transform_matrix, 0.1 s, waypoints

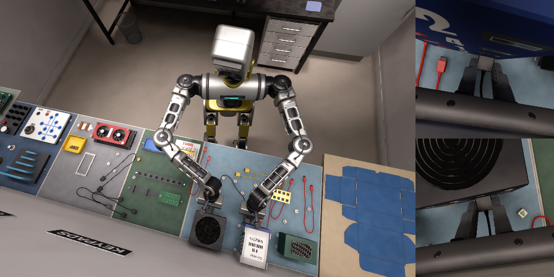R 608 -98 946, 44 -10 -89, -20 -98 1, 23. L 643 95 905, 45 -8 -89, -19 -98 -1, 23. Base. Camera 602 -55 1935, -34 -6 -94, -5 100 -5
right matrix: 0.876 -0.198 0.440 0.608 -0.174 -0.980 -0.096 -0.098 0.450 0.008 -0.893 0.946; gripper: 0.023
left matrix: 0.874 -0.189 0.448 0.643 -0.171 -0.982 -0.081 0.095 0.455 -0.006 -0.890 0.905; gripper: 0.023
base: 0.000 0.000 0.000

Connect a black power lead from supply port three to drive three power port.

right matrix: 0.857 -0.197 0.475 0.626 -0.173 -0.980 -0.095 -0.102 0.485 -0.001 -0.875 0.946; gripper: 0.000
left matrix: 0.858 -0.188 0.479 0.660 -0.164 -0.982 -0.092 0.092 0.487 0.000 -0.873 0.904; gripper: 0.000
